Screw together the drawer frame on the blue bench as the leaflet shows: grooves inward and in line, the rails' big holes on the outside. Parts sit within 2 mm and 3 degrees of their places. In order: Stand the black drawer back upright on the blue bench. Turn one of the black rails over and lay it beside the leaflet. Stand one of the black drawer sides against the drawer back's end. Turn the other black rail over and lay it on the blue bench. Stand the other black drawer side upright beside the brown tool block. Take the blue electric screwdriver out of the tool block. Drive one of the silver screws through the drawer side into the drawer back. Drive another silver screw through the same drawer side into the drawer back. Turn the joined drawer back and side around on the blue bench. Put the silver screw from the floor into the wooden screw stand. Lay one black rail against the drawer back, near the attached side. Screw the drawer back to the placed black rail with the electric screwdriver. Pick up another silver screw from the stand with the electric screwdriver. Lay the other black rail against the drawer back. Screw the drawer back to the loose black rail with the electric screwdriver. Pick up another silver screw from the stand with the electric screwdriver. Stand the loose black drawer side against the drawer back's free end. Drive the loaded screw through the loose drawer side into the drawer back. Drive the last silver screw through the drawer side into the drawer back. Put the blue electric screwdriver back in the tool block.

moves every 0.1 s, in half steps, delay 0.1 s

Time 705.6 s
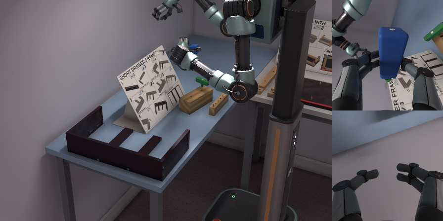C530 R489724870442581501449464422035t500473629i512526631m488526631e581719837 L524733794515529594517593468035t500529646i512477645m488477644e579734696

L572526478480496420500
L572540476480496422500
L572546474478496422500
L572546472476496424500
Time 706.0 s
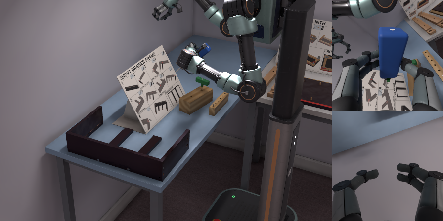C530 R489724870442581501449464422035t500473629i512526631m488526631e581719837 L538738789529529591564564458035t500529646i512477645m488477644e588732693

L572542472476496426500
L566542476478496434500
L554542480482498448500
L534544488488500468500
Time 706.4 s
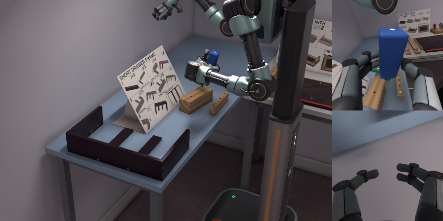C530 R489723870442581501449464422035t500473629i512526631m488526631e581719837 L553748784541525588588515454035t500529646i512477645m488477644e597728691

L518544494494500484500
L506534498498500494500
L502522498
L502510498
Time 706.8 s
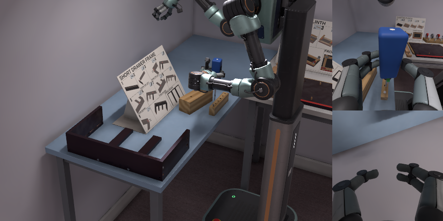C530 R489724870442581501449464422035t500473629i512526631m488526631e581719837 L558757782545523586589498454035t500529646i512477645m488477644e599728692

hold
hold
hold
hold
hold
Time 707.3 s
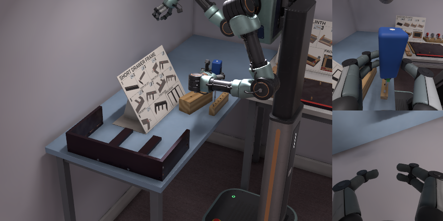C530 R489724870442581501449464422035t500473629i512526631m488526631e581719837 L558758782545523586589498454035t500529646i512477645m488477644e599728692

hold
hold
L500498498
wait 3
L500500498500498500500
L498504496500496500500
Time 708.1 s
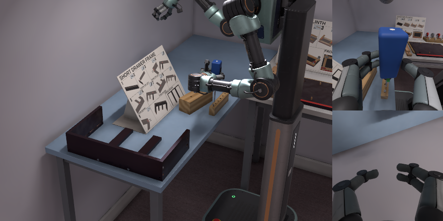C530 R489724870442581501449464422035t500473629i512526631m488526631e581719837 L557758782545523586589499454035t500529646i512477645m488477644e599728692

L496508494502496500500
L496508494502496502500
hold
L502500496
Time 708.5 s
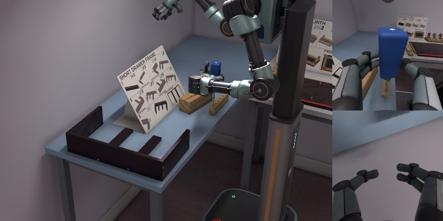C530 R489724870442581501449464422035t500473629i512526631m488526631e581719837 L556760781542523588590499457035t500529646i512477645m488477644e598728690

hold
hold
hold
L502498500
L502500500
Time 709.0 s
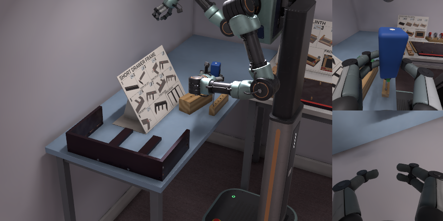C530 R489724870442581501449464422035t500473629i512526631m488526631e581719837 L556760781542523588590500457035t500529646i512477645m488477644e598727690

L504502500500500498500
L504504498
L502504498
L502506498
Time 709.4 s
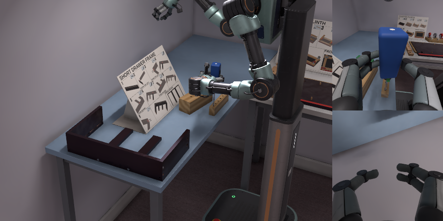C530 R489724870442581501449464422035t500473629i512526631m488526631e581719837 L557761781542522588590499457035t500529646i512477645m488477644e598728690

L502508500
L502510498
L504510498
L504510498
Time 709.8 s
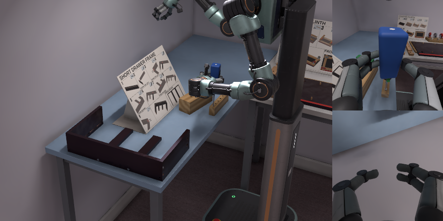C530 R489723870442581501449464422035t500473629i512526631m488526631e581719837 L556763781542522588590499457035t500529646i512477645m488477644e598728691

hold
hold
hold
hold
